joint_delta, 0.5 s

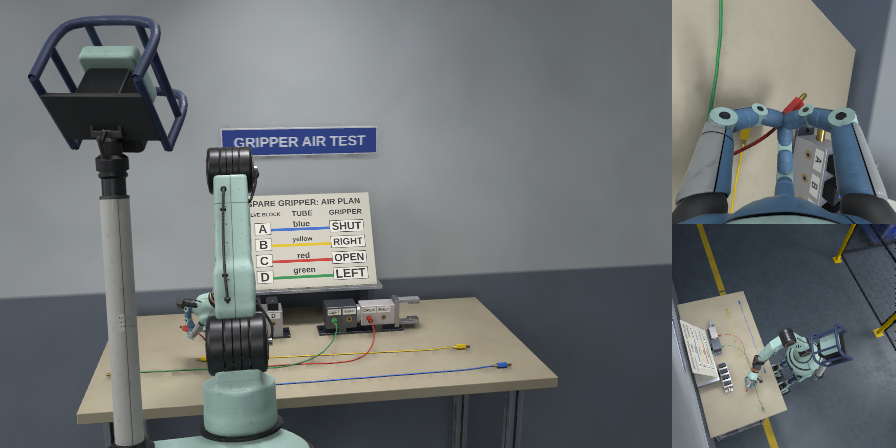R joints 4 18 129 -74 -33 92, 469 94 88, 51 48 -72, 86 -36 37, 1, tips 0 -9 133, 6 3 130, -8 6 133. Torso joints 233. Base. Camera -1301 69 804, 95 -20 -24, -21 -98 0

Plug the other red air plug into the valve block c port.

R583489549823531374499t500506496i495497497m508494494 B500500500
